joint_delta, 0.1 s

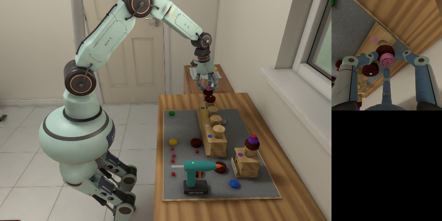R joints -21 31 90 -11 40 21, 550 191 935, 22 0 -98, 97 13 21, 47, tips 0 -31 146, 27 16 146, -28 16 146. Torso joints 259. Base. Camera 305 -843 1487, 1 83 -56, 100 -3 -3

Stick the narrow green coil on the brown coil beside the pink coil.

R500497499501504499500t500499500i500499500m499500500 B500500500
